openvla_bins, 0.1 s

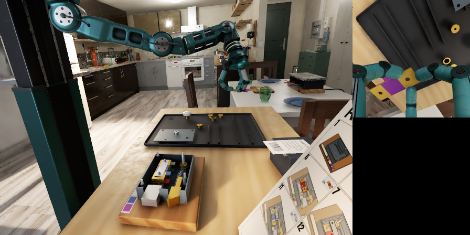R 241 -105 818, 7 94 33, -34 -29 90, 27, tips 0 -23 136, 14 8 134, -23 13 136. Base. Camera 1154, -7 -94 -33

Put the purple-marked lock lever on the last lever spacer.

128 127 128 128 128 128 42 128 128 128 128 128 128 128 128 128 128 128 128
